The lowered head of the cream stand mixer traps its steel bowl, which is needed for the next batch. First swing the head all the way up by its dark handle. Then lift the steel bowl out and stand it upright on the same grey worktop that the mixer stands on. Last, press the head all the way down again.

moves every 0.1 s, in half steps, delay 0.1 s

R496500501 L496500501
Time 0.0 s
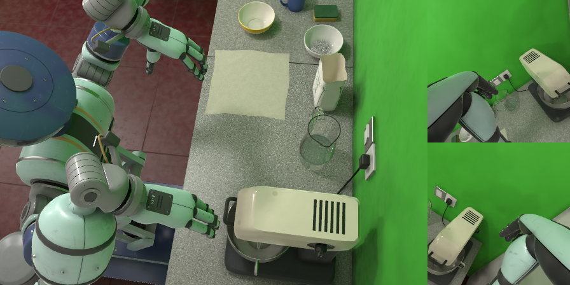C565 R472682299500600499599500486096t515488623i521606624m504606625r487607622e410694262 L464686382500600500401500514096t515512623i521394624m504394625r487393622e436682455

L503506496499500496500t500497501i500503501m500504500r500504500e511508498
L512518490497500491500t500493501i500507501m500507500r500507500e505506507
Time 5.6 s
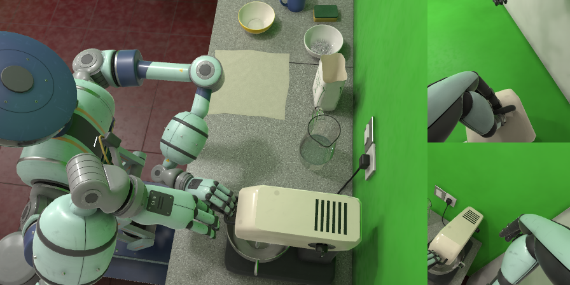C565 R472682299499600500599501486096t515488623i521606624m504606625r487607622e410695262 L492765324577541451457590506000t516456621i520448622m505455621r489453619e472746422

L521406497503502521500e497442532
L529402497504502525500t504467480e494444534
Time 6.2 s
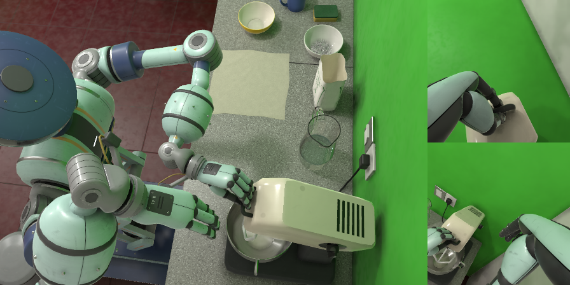C565 R472682299499600500599501486096t515488623i521606624m504606625r487607622e410694262 L504739322563561453435575510000t516454621i521447624m505458621r489455619e470728429

L550424492503500521500r499499501e491470494
L542434493503500517500e494480489
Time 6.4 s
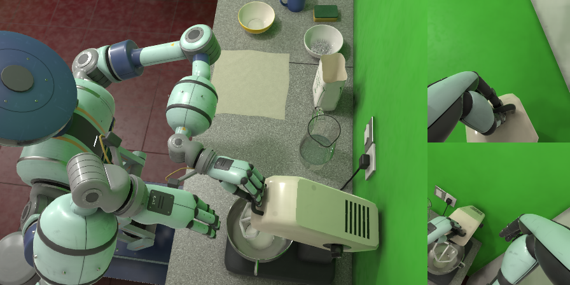C565 R473682299499600500599501486096t515488623i521606624m504606625r487607622e410695262 L510731321557568453428568510000t516454621i521447624m505459621r489455619e469723429

L531446495502500513500e494486485
L523454498500500510500i498524487m501507496e495488483
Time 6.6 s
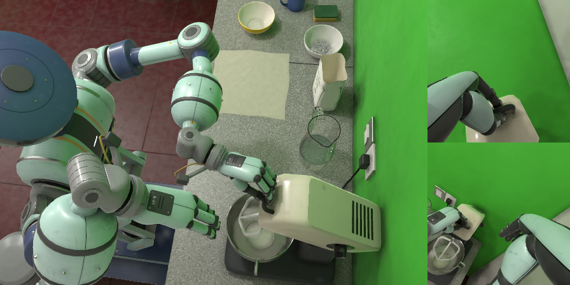C565 R473682299499600500599501486096t515488623i521606624m504606625r487607622e410694262 L515726320552572454423563512000t515456622i521448623m505459621r488457618e468719428

L525452498499500508500t506463477i498520489m501505497r500500501
L527456496501500506500
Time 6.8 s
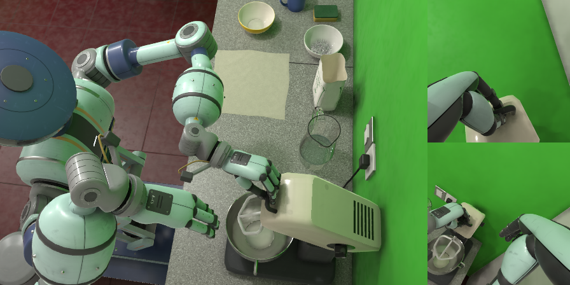C565 R472682299499600500599501486096t515488623i521606624m504606625r487607622e410695262 L517723320549574454421560512000t515457622i521449623m505460621r488457618e467718427

L525462496501500506500i498520489
L525466496501500506500r500500501
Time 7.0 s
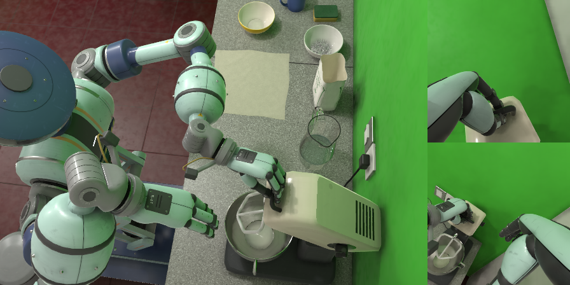C565 R472682299499600500599501486096t515488623i521606624m504606625r487607622e410694262 L519720320547576455419558512000t515457622i521449623m505460621r489458618e466716426

L523472498501500506500
L521480497m501505497
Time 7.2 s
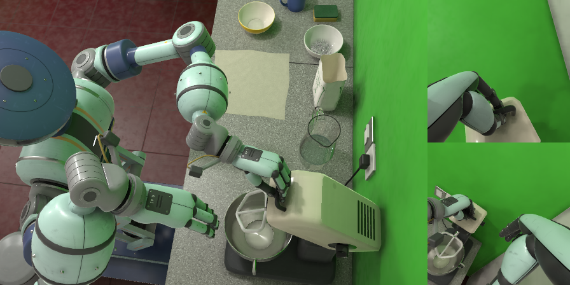C565 R472682299499600500599501486096t515488623i521606624m504606625r487607622e410694262 L522717320545577455418555513000t515456622i521449623m505460621r489459618e466715425

L519486497499498504500i498521489m501506497
L521488497499498504500t506462476
